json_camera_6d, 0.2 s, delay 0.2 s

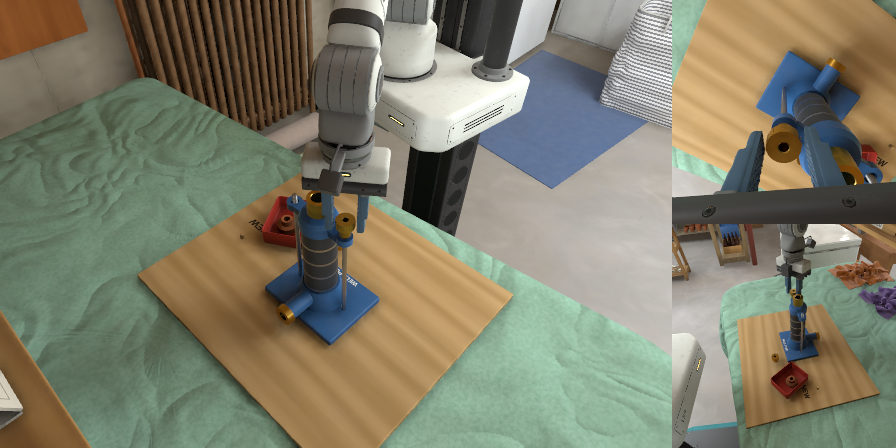R 13 -4 713, 0 71 71, -99 -9 10, 35. Camera 1538, 0 -70 -71
{"arm": {"position": [0.013, -0.004, 0.713], "rotation": [-0.136, 0.702, -0.699, -0.991, -0.095, 0.097], "gripper": 0.035}}

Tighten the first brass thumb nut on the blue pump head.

{"arm": {"position": [0.013, -0.004, 0.713], "rotation": [0.646, 0.542, -0.538, -0.764, 0.461, -0.452], "gripper": 0.035}}
